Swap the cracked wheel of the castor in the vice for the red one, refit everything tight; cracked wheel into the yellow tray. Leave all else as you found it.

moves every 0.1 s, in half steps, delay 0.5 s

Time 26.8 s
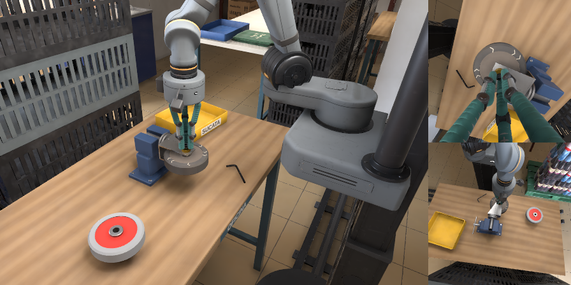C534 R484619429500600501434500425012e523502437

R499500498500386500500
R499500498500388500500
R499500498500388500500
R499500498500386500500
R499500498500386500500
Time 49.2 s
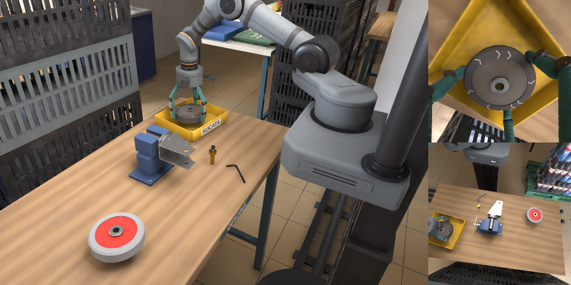C534 R481655530500600500573500432122e517544503

hold
R500502500500500500510
hold
hold
hold
hold
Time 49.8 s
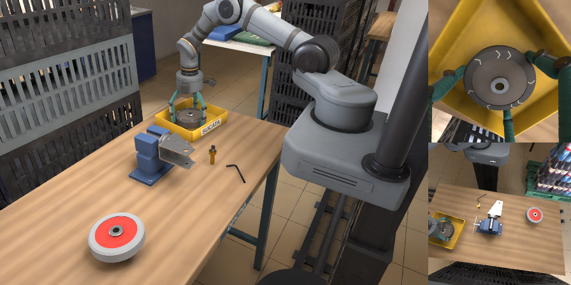C534 R481658530500600500573500432122e517545503

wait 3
R500470500
R500440500e518464491
R502412499e525450486
R502398499
R500390497
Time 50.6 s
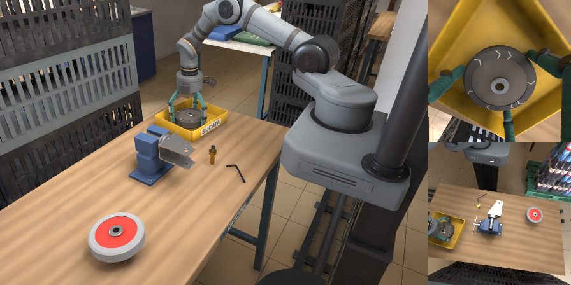C534 R481658530500600500573500432128e517546503

R498388491
R494396469
R488406446
R484430418
R480456399
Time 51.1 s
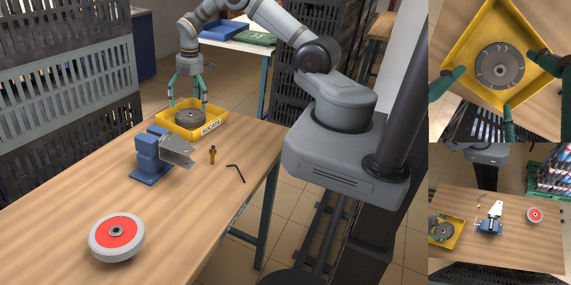C534 R481635530499600501573501432128e523532499

R478478390
R477492389
R477498386
R477500386
R478500388
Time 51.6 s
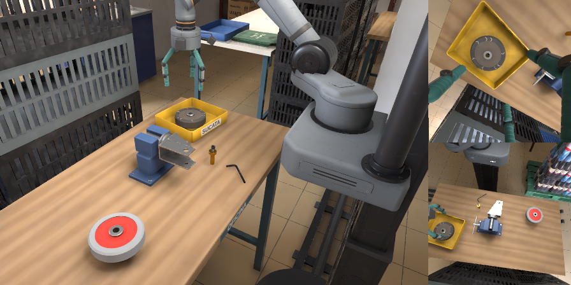C534 R478613514499600501573501431128e526518486

R478500388
R477500386
R477500389e483504450
R477500389
R479500389
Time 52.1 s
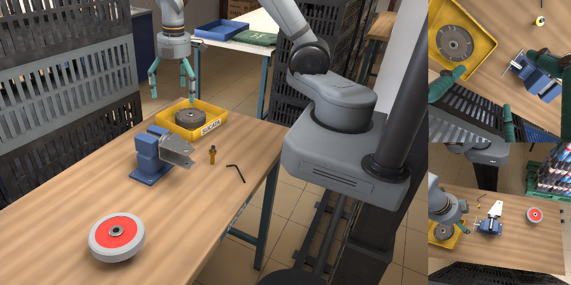C534 R471612483500600501573501431128e523513471

R478500388
R477500389
R477500389
R477500389
R477500389
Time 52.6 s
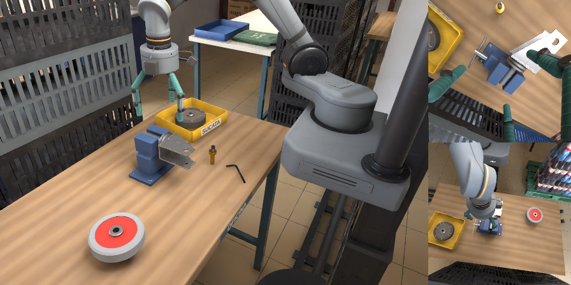C534 R465612453500600501573501431128e518513455

R477500389
R478500388
R478502390
R477504389
R477508389
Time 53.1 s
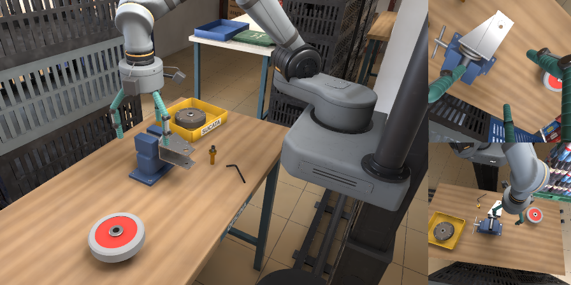C534 R458612422500600501573500431128e510515438

R478522390
R478540400
R483566422
R488588446e476564460
R491590469e483560478
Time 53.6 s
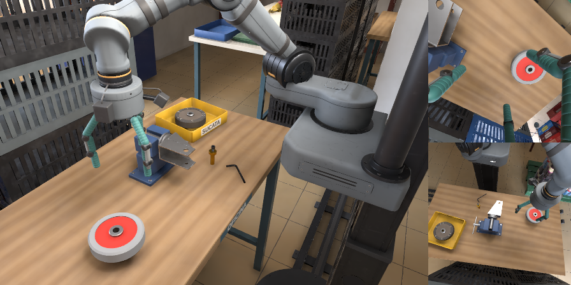C534 R452613392501600501573500431128e501522418

R495578484
R497544492
R499516498
hold
hold
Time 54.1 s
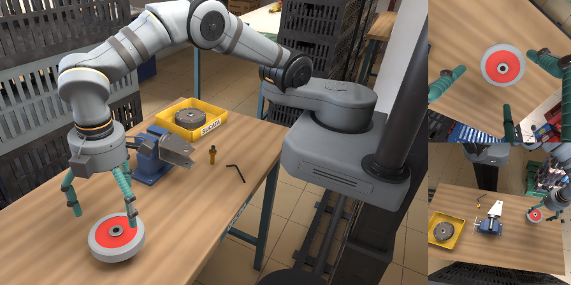C534 R448631373501600501573500431128e494537403

hold
hold
R500520500
R500540503
R500544503
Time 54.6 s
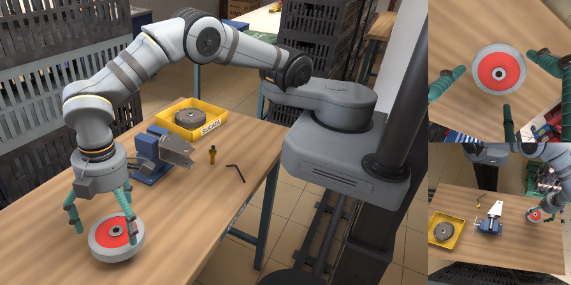C534 R448637372500600500573500432128e493540402

R498536501
R502532499
R502530499
R500518500
hold
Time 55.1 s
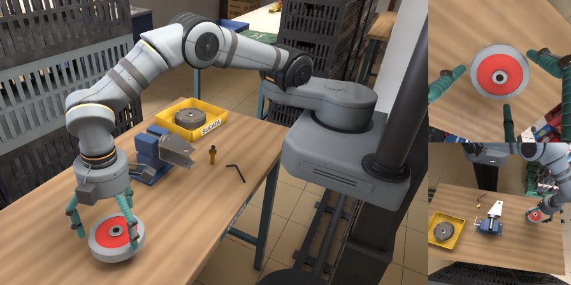C534 R448644372500600500573500431128e492544402

hold
R500500500500500500482
hold
hold
hold
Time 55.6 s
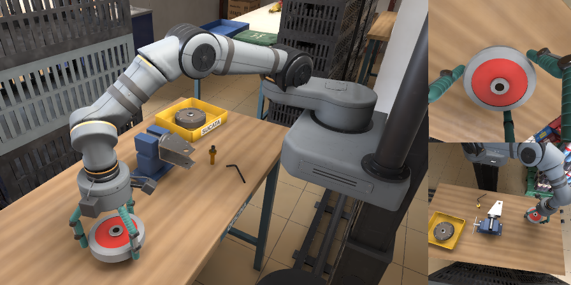C534 R448649372500600500573500432128e491547401

hold
hold
hold
hold
hold
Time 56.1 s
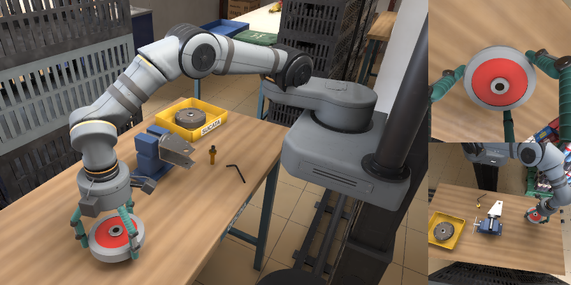C534 R448649372500600500573500432123e491547401

hold
R503474500
R511450504
R541446516
R575462531
R594474539
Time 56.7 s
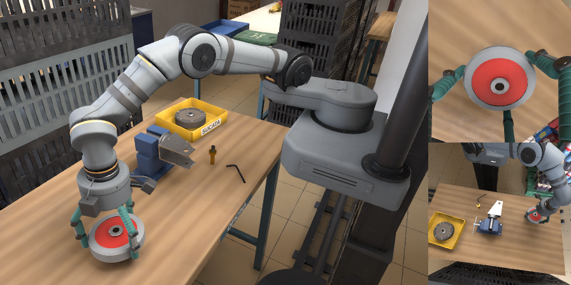C534 R448649372500600500573500432122e491547401

R599480539
R602484540
R602486540
R602486540
R600486541
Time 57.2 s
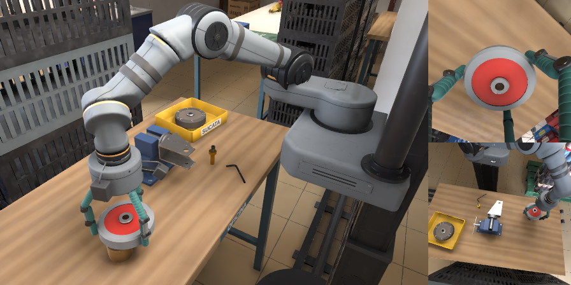C534 R459640376499600500573501432122e502534408

R593488547
R577490554
R555492561
R533494568
R514496570
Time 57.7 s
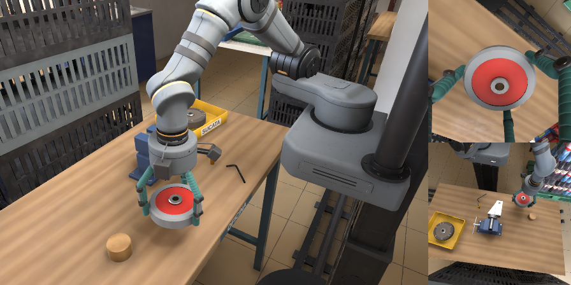C534 R486636387499600500573501432122e520520418

R502498567
R498500562e511498540
R497498555e510498535
R500498533
R499498511
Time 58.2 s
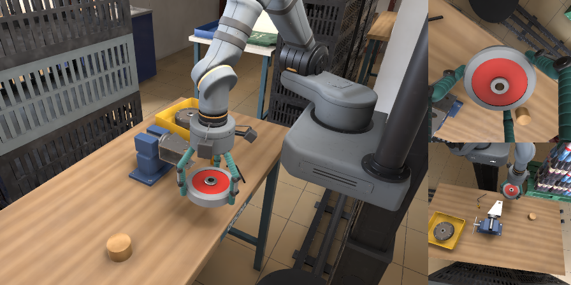C534 R502634403499600500573500432122e530513429

hold
hold
R486498511
R470498523
R463500527
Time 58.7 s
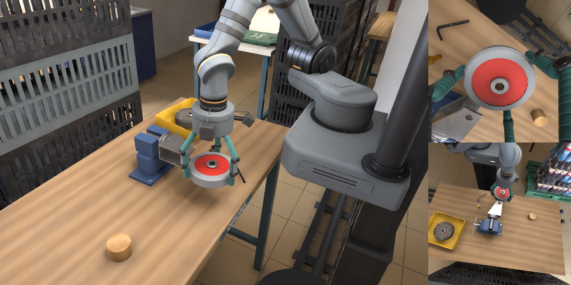C534 R502634416500600500573500431122e532513436

R461500525
R469498522
R474498518
R480500516
R484498512
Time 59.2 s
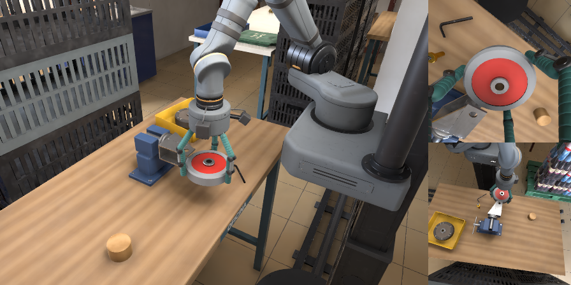C534 R498634419500600500573500432122e529514439

R492498506
hold
hold
R492498506
R483498514
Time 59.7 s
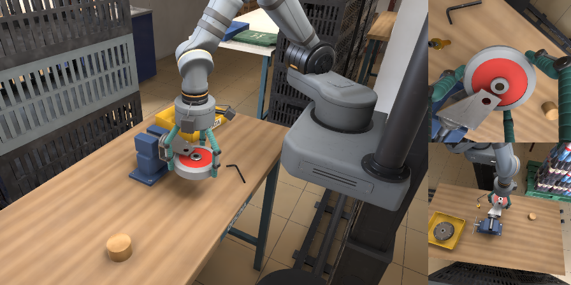C534 R490634425500600500573500432122e525515441

R480498516
R481500515
R486500511
R489500506
hold
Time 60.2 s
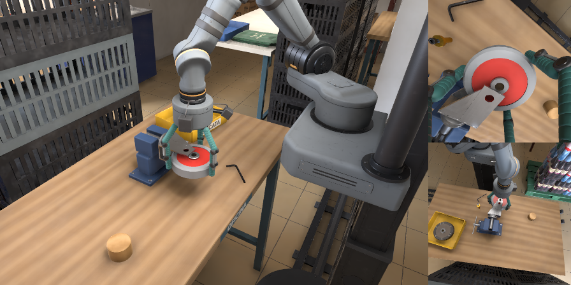C534 R488634426500600500573500431122e524516442

R498498501
hold
hold
R500500500500500500510
hold
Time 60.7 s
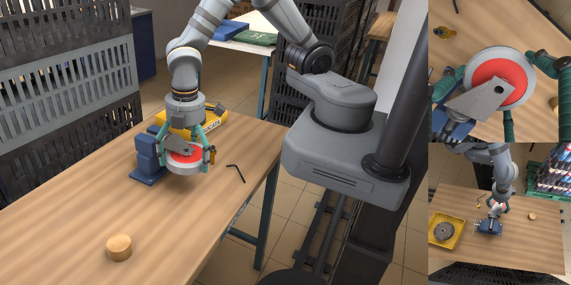C534 R484634429500600500573500431122e521517443

hold
hold
hold
hold
hold
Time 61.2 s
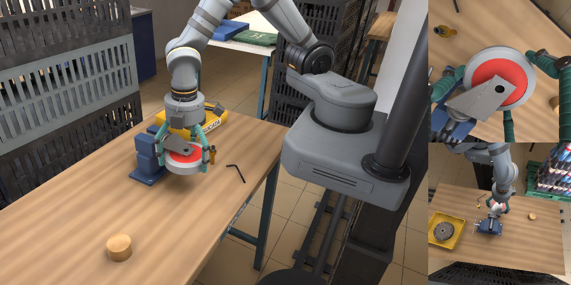C534 R484634429500600500573500431128e521517443

hold
R500472500
R500444500500500500492
R503426500
R506426508500500500480
R517444528
R529468551500500497478
R539488569
R542498576500500500483
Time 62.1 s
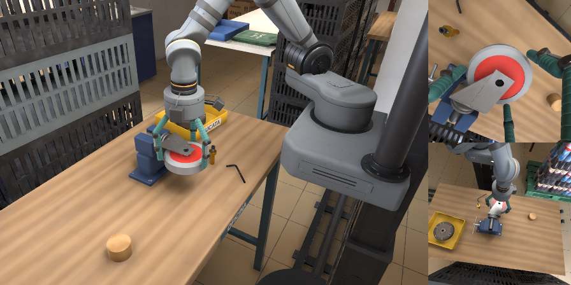C534 R484626429500600500573500432127e526511445

R545504577
R545506574502500499479
R540516568
R534530560502500499482
R524554544
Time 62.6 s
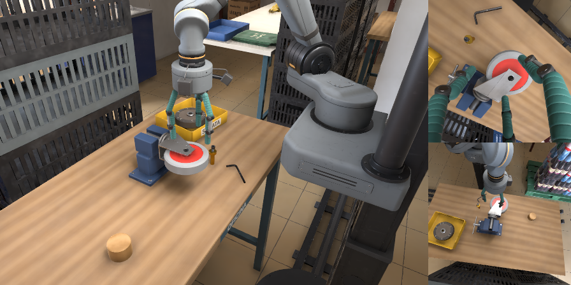C534 R491616441500600500573500432094e538505454

R515574526500502500483e469534512
R507580512
R502572503500500500500
R500544500
hold
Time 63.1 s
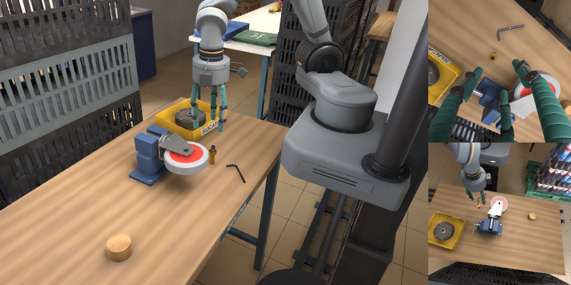C534 R502621459500600500573500432064e542506462

hold
hold
R498514501500500500493
R496530501500500500489
R498532501
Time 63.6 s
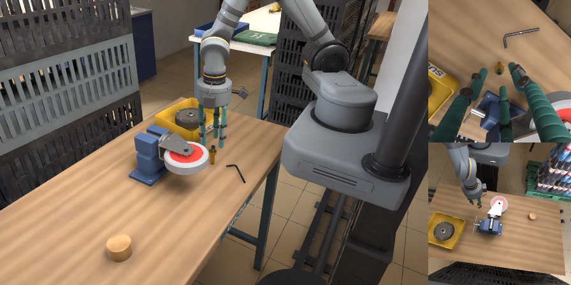C534 R503638461500600500573499432050e534513463

R500528500500500500493
R502524499
R500524500
hold
R500504500
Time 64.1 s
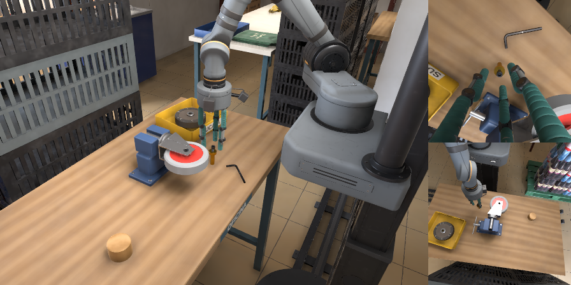C534 R503642462500600500573500432040e531516463

hold
R500500500
R498500501500500500478
hold
hold
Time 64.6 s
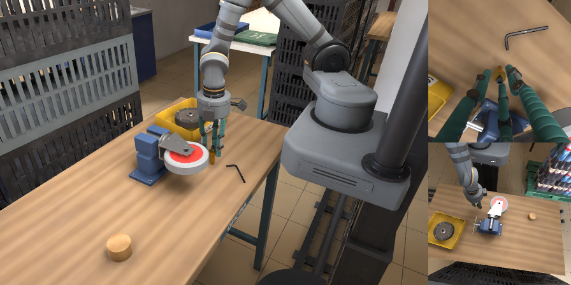C534 R503647462500600500573500432036e528519462

hold
hold
hold
hold
hold
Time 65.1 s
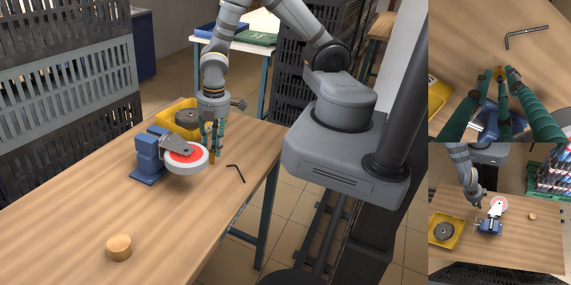C534 R503647462500600500573500432025e528519463

hold
hold
R502480499500498500500
R502456499500494500500
R500428500500482500500
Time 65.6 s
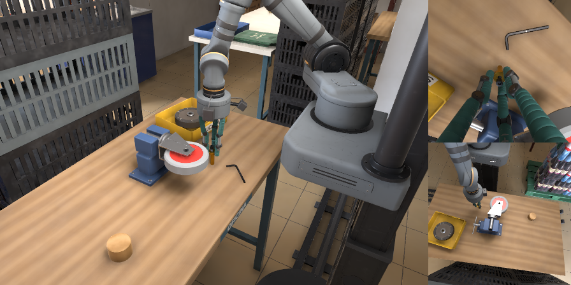C534 R503647462500600500573500432024e528519463

R500408500500470500500
R500396500500462500500
R499392498502460499500
R495392494502454499500
R489396483500444497500
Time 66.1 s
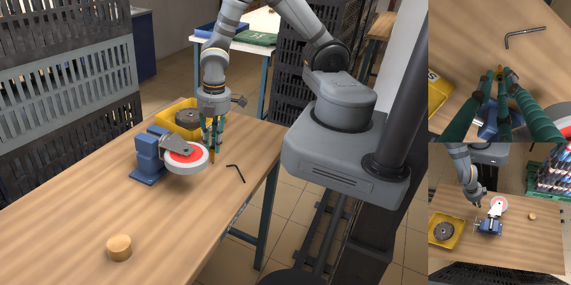C534 R503641462500600500575500434024e533513463

R476420460500426497500
R464446437502410499500
R452474419502402499500
R447494409500402500500
R447504407500402500500
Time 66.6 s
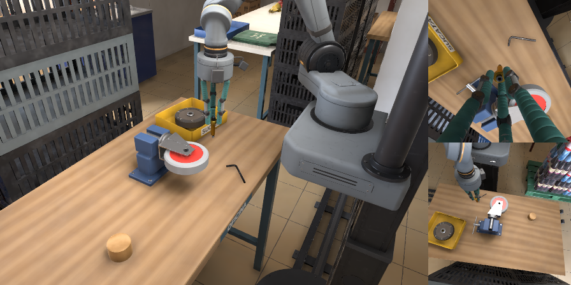C534 R502612461499600500595501468024e551501462

R452506413498406501500
R464516437498430501500
R478524462498458501500
R489518483498482501500
hold
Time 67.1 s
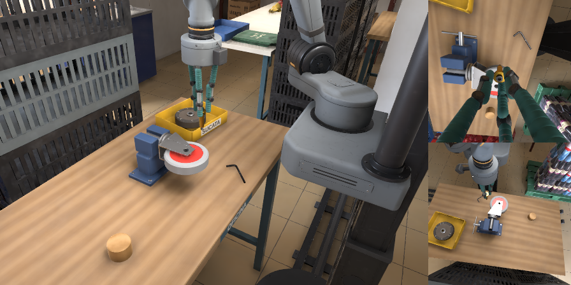C534 R491602441500600501586499551024e540502453

R501500502498500501500
hold
hold
R499506498e497510500
R497514500
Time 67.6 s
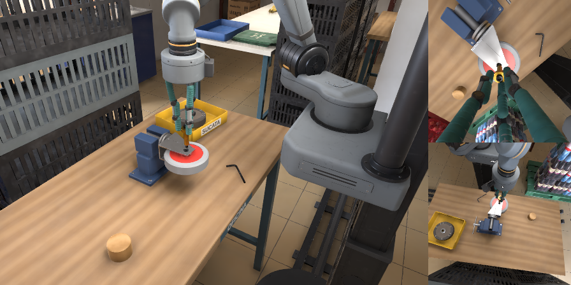C534 R484606429500600500555499584024e533505447

R498520501
R500520500
R500522500
R501522502
R501526502
